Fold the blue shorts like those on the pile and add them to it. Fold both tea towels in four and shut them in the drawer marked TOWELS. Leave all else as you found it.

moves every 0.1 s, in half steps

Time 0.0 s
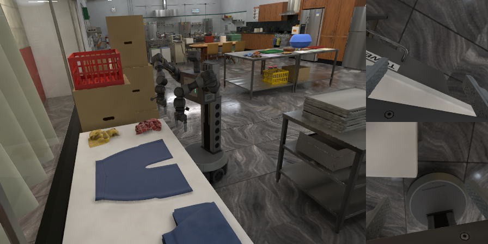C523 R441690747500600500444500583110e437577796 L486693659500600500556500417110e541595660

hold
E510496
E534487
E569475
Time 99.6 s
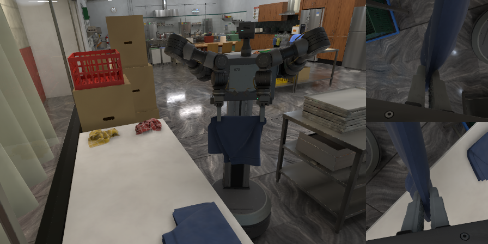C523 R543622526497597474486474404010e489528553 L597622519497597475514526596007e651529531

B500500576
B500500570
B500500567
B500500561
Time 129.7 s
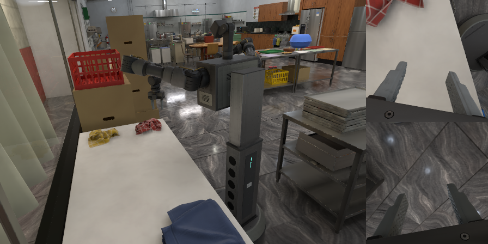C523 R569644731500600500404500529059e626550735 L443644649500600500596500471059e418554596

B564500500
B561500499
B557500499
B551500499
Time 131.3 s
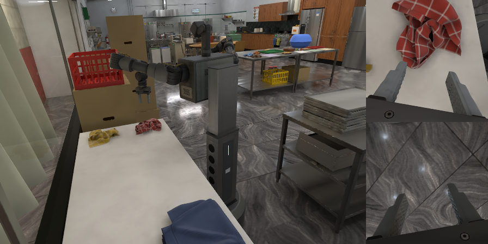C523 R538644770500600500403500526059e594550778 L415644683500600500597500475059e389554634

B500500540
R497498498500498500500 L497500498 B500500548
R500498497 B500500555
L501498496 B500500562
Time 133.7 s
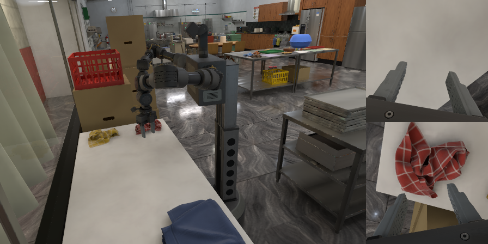C523 R418644689500600500436500424059e435550743 L443644541500600501565500576059e477554497

R501500504 B500500509
L497498504
hold
hold
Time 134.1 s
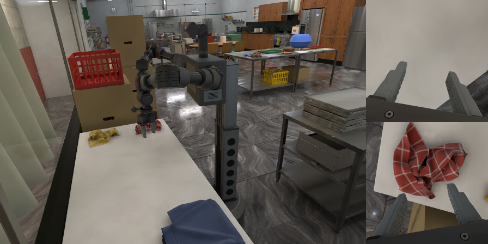C523 R417644688500600500436500423059e433550742 L444644541500600500564500577059e479554496

hold
hold
E496502
E477511
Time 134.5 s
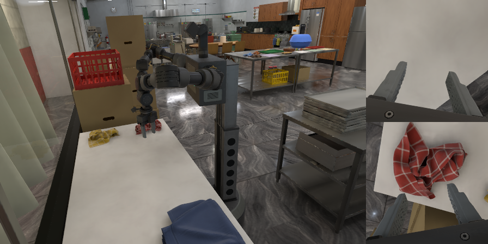C523 R417644688500600500436500423059e433550742 L444644541500600500564500577059e479554496

E449525
E427536
E424538
E444528
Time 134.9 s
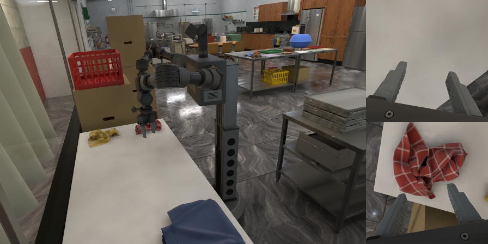C523 R417644688500600500436500423059e433550742 L444644541500600500564500577059e479554496

hold
hold
hold
hold
hold
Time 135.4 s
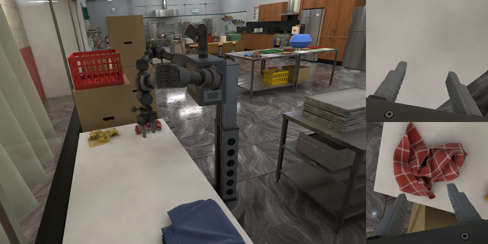C523 R417644688500600500436500423059e433550742 L444644541500600500564500577059e479554496

hold
R498498502505504503500 L501510536500486500500e474484528
R497498507507508507500 L501522575500472500497e449488548
R495498509510510511500 L501528599500462500500e431500567
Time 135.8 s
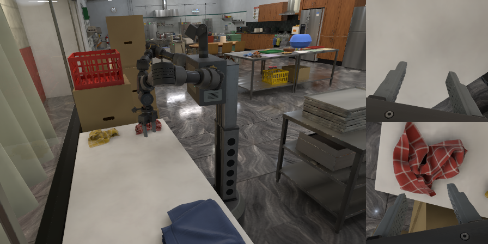C523 R417644689497600503434500425059e433549741 L444647549500600500555500584059e475552501

R494498511510510511500 L501530603500462500500
R493496509512510510500 L501528599500462500500
R495496507511510508500 L502528597500462500497
R497496507511510508500 L504528596502462500500
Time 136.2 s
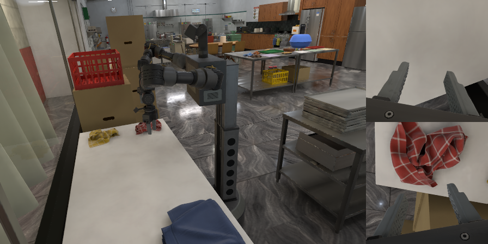C523 R416643690491599510429501430059e431548737 L444652569500600500531500595053e461556515

R497496507511510508500 L502528597502462500500
R495498509512510510500e491484469 L503528599500462500500e446524585
R495498509512510510500e491480467 L501528599500460500496e451522592
R495496509510510511500e493482469 L502528597500462500500
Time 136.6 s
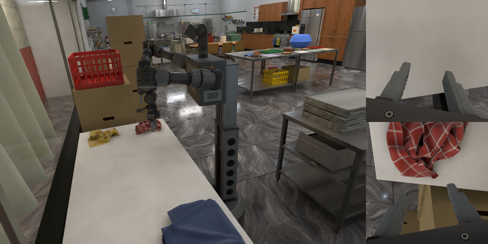C523 R415643692486597519424501435059e430545731 L445658588500600500506500600049e451561532

R497494507510510511500 L502530597500462500500
R497496507511510508500 L502530597500462502500
R497496509511510508500e492484463 L502528597500462502497
R495498509509508509500e495484464 L503524585500466500500
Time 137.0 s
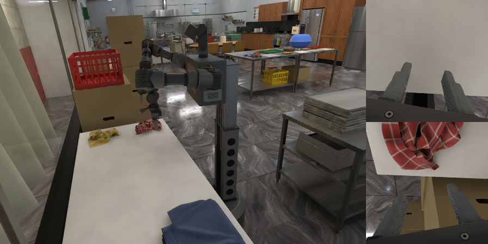C523 R414642694481595526420501440059e428543725 L445664606500600500480500598046e445567550

R497496505507508507500 L503520570500472500500
R501498504507506505500 L502516552500478500500
R500498502505504503500e499488478 L502510538502486502500
L499506520502492500500
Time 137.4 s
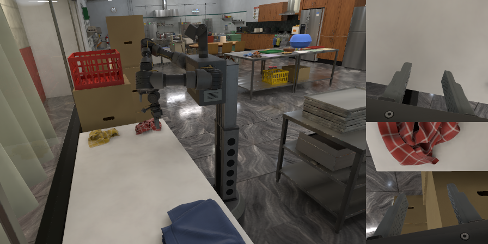C523 R414642695479593531418500443059e427540720 L445667616500600500467500594046e443571561

hold
R500498500 L500500500
hold
hold
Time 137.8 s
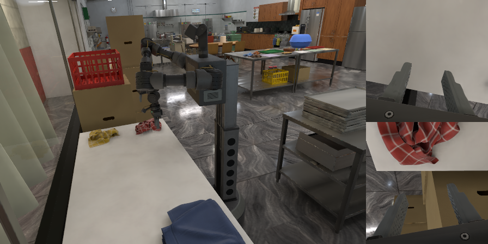C523 R414642694479593531418500443059e428539720 L445667617500600500466500594046e443572562

R489530510500490500500
R478560517500482500497
R472580527500476500500
R471580525500474500497
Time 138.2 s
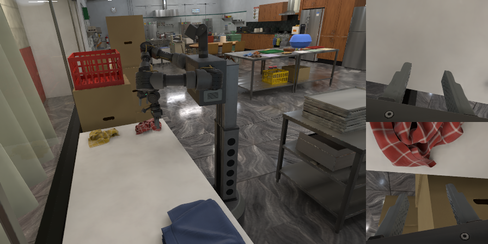C523 R410653698476593528425500434054e426547723 L445667617500600500467500594046e443572562

R472580527500474502500
R473578522500474502500e499578547
R473576522500474502500e504584552
R473578522500474500496e513590561
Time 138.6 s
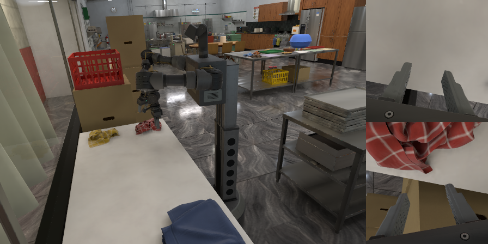C523 R404668702471593524438501422050e425563731 L445667617500600500467500594046e443572562

R471578525498474500500e518594564
R473578524498474500500e528590563
R477566522500476502500e524570549
R480556517500480502500e519550532
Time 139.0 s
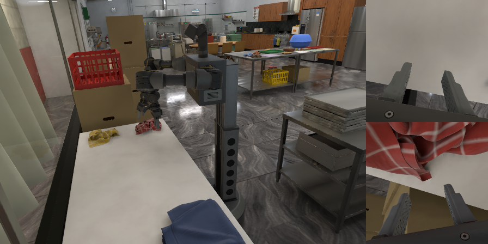C523 R399683707468593519452501412050e429579741 L445667617500600500467500594046e443572562

R485542510498486502500e513530522
R489530508498490500497
R495516505500494500497
R498506502500498500497
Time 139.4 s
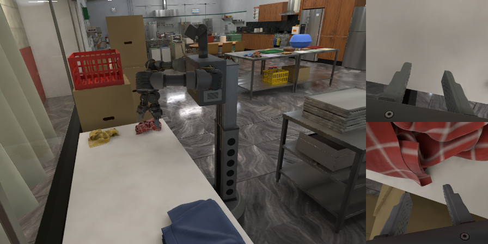C523 R397688709466593517457501410047e431584744 L445667617500600500467500594046e443572562

hold
hold
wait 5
R500498498
hold
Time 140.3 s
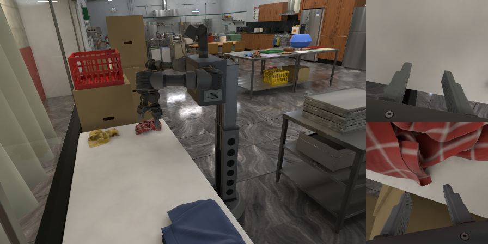C523 R397688709466593516457500410047e431584744 L445667617500600500467500594046e443572562

R500500498
hold
hold
R497520505
R493538507e505530503
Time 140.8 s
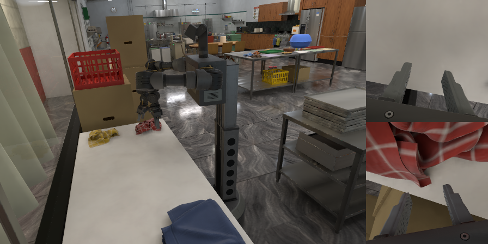C523 R397690709466593517457500410047e431584744 L445667617500600500467500594046e443572562

R491548509e509542507
R491540509e509536507
R493532505e507528503
R496526503e502518498
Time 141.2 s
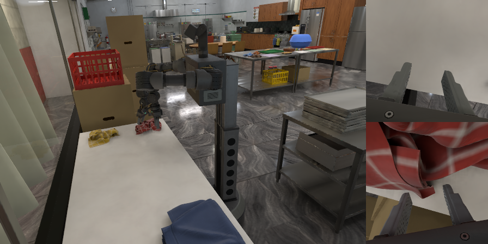C523 R395698710466593517457500410047e432591744 L445667617500600500467500594046e443572562

R498520500
R498516500
R498510500
hold
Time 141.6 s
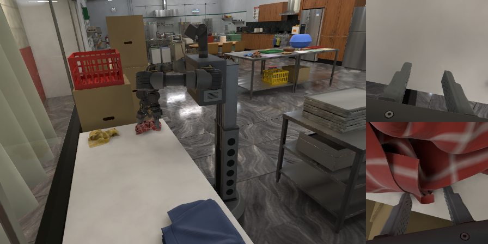C523 R395700710466593517457501410047e432593743 L445667617500600500467500594046e443572562

hold
hold
R500502500500500500492
hold
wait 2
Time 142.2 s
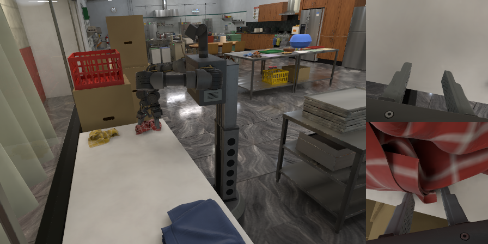C523 R395700711466593517457501410039e432593743 L445667617500600500467500594046e443572562

hold
hold
R500502500498500500491
hold
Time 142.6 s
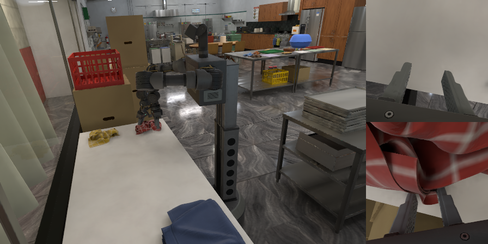C523 R395700711466593517457500410030e432593743 L445667617500600500467500594046e443572562

hold
hold
R500504500500500500490
hold
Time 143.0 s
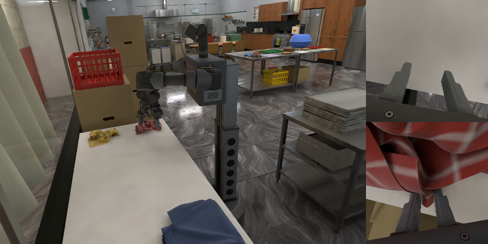C523 R395700711466593516457500410020e432593744 L445667617500600500467500594046e443572562

hold
hold
R500502500500500500490
R500502500500500500490
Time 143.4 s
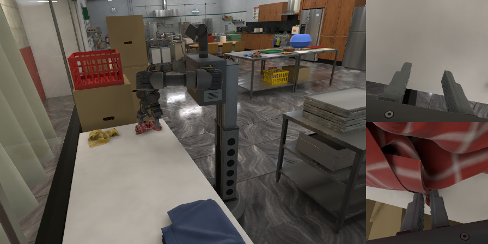C523 R395700711466593517457500410011e432593743 L445667617500600500467500594046e443572562

R500504498500500500495
R500504498500500500495
hold
hold
R500504500498500498500
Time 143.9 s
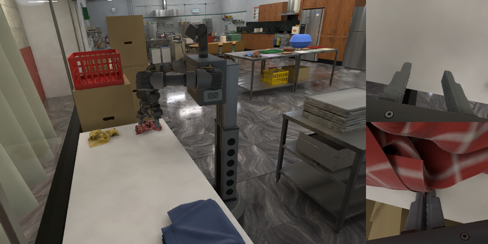C523 R395700710466592517457501410004e432594743 L445667617500600500467500594046e443572562

hold
hold
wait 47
R505484495
R510466488
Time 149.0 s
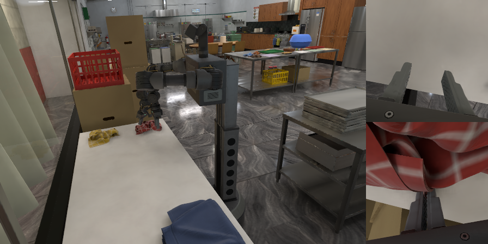C523 R395700710466593516457500410003e432593744 L445667617500600500467500594046e443572562

R514452484
R516450483
R514450484
R512452484
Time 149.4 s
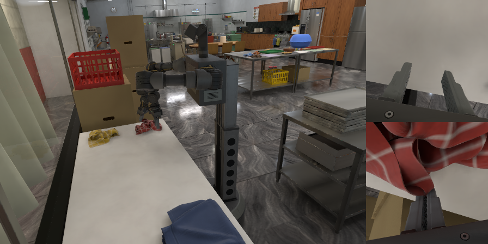C523 R398690707466593516457500410003e432588745 L445667617500600500467500594046e443572562

R510460486
R508470489
R505486495
hold
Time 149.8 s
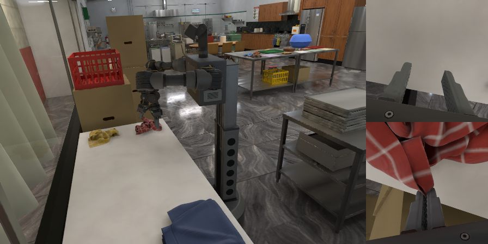C523 R399684705466593516457500410003e431585744 L445667617500600500467500594046e443572562

R500500500
hold
hold
R508466485497504494500 L512488472500490500500
R514432470494508489500e488450486 L522476444500482500500
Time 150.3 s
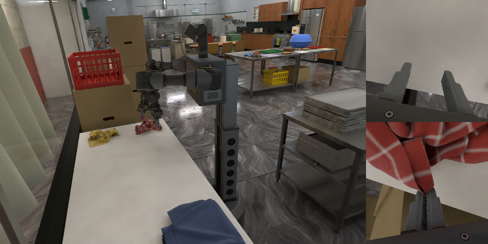C523 R400683705468593516456500410003e431584744 L446666616500600500465500594046e443572561

R516408459492512485500 L529470425500476502500
R517406455492514485500 L529470423500474502500e514468429
R518408457490514485500e493424481 L527470427500474500500e517452439
R516412457489512483500e494416475 L526472431500476498500e520446444
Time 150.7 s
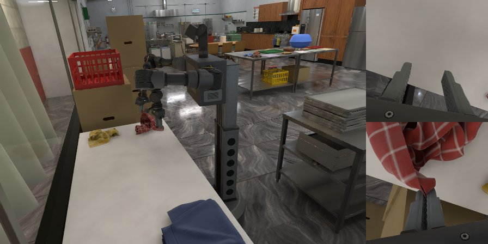C523 R403665696478597512449499414003e429571741 L451660601499600501450499586046e445565547

R514414459489512483500e498410474 L524474434500476498500
R515416455489512483500e502420475 L525476436500476498500
R517414451491512483500e505428479 L522476434500476500500
R517412449491512483500e506428475 L521478436500476500500
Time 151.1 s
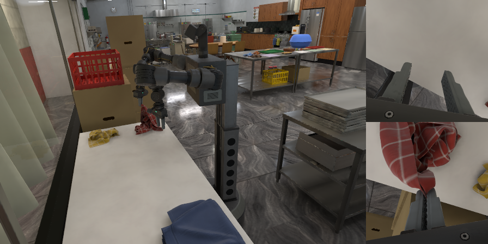C523 R406649688489599507442499419003e429555736 L456655588500600501436500577046e450558534

R515414451489512483500e508432474 L519480440498476500500
R515418451490512485500e509442478 L520482444498476498500
R515420449487512484500e510456484 L516484445500478500500
R516420447485510484500e510464488 L514486447500482500500
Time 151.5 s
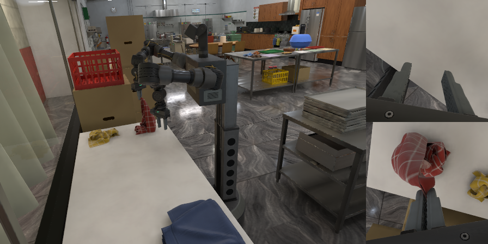C523 R409632678499600500436500424003e431543732 L459652577500600500425500566046e456555523

R513418441483508482500e514456488 L516488447500486500500
R515418439481508483500e516450485 L516488447500488498500
R513420441481508483500e514458486 L515488449500490500500
R513420441481508483500e510470488 L513488452500490500500
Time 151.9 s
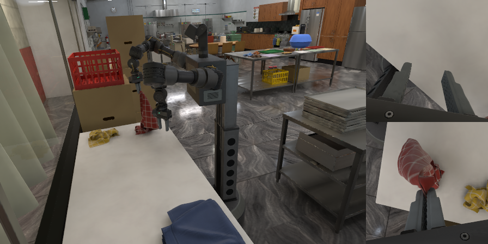C523 R412616667510599488431498428003e433534729 L462649567500600500419500559046e464553512

R513422439481508483500e506478487 L513488452500490500500
R511422438481508483500e504482485 L513488452500488498500
R510422434481508483500e501484482 L513490452498488500500
R510422434481508483500e501486480 L511492454498488500500
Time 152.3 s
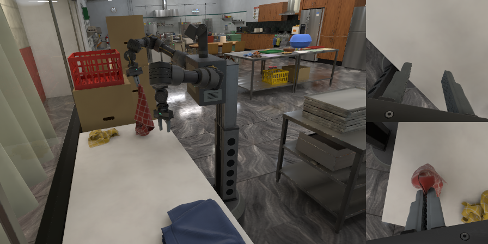C523 R414601655521595475427498432003e434531726 L465647558500600500415500553046e472552503

R510422432479508483500e499488480 L510490456500490500500
R510422432479508483500 L510490456500490500500
R510424432481508483500 L510492458500490500500
R510424430481508483500 L508494460500488500500
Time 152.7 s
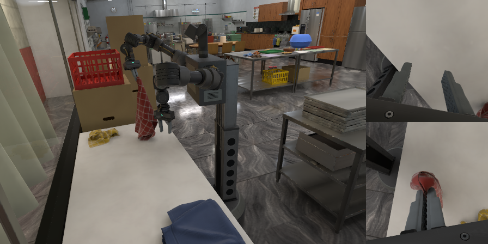C523 R416586641529588462423498436003e434528721 L467645549500600500411500547046e481552495

R509426428481508483500 L506494461500488500500
R507426428481508483500 L506496463500488500500
R506434434483508484500 L505496467500490500500
R505440441484506486500 L504496473500492500500
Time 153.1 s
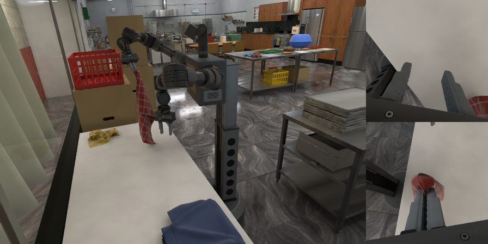C523 R417572628536579450420499440003e432528715 L468645542500600501408500539046e489553489

R506450448486506490500 L503498477498494500500
R504460459489504492500 L502498484498494500500
R503470469491504493500 L500500488
R501478478493502493500 L501500492500496500500
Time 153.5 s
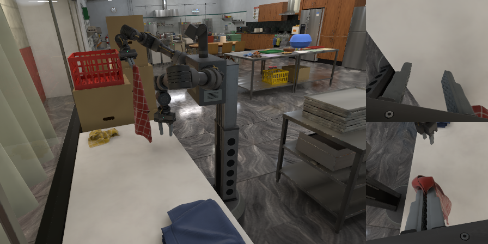C523 R418563619539572443418500443003e431529710 L468644538500600500407500536046e492553487

R500488488 L501500496
hold
hold
L500500500
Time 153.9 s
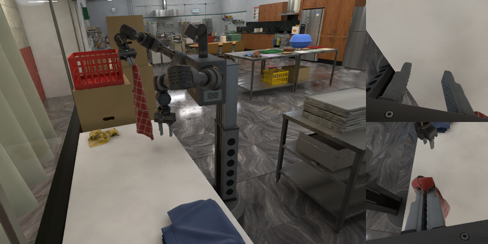C523 R418562617541571442418501443003e430529709 L468644537500600500406500535046e493554487

hold
hold
hold
R502494500 L500496500
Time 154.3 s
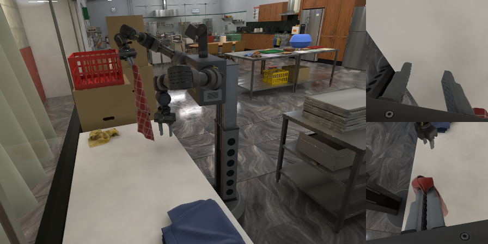C523 R418562617541571442418501443003e430529709 L468644537500600500406500535046e493554487

R502484500e503482504 L500484500e498482502
R502468500e503466504 L500468502e498464502
R500454502e503454504 L500452502e500450502
R500444502e504448499 L502442502e504448499
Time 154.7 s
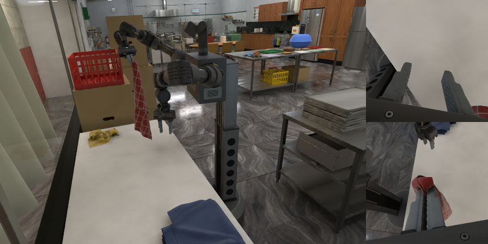C523 R418557617541571442418501443003e431523710 L468639537500600500406500535046e493548487

R500442502e504448497 L500442500e504448499
R502448500e502452500 L500450500e502452500
R500458500e498460502 L500460500e498458500
R498456500e498456502 L500456500e500456500
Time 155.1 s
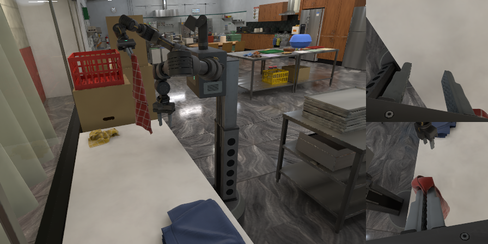C523 R419546617540571442418500443003e431514709 L468629537500600500406500535046e494538487

R498454500e498454502 L500454500e500454500
R500450500e500452500 L500450500e500450500
R502452500e500452502 L502452500e500450500
R502454500e498456502 L502454500e498454500
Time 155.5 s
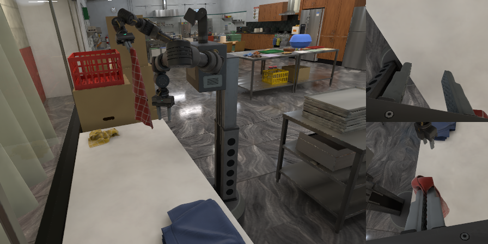C523 R418537617540571442418500443003e431504709 L468619537500600500406500535046e494529487

R500462500e497460505 L500462500e496458501
R500476500e497474505 L500476500e496472501
hold
hold
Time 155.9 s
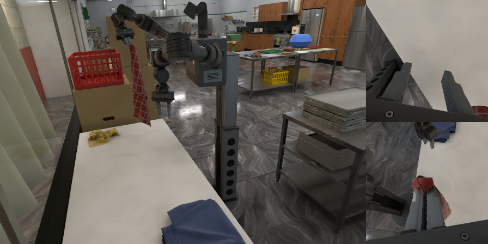C523 R419532617541571442418501443003e431499710 L468614537500600500406500535046e493523487

hold
L500498500
hold
hold
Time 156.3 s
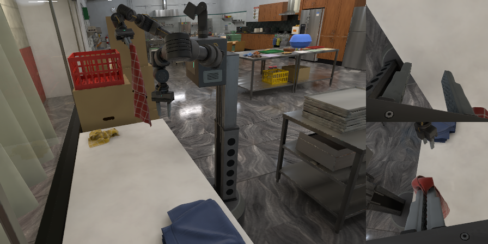C523 R418532617540571442418501443003e431499710 L468614537500600500406500535046e493523487

E510493
E534478
E562460
E578450
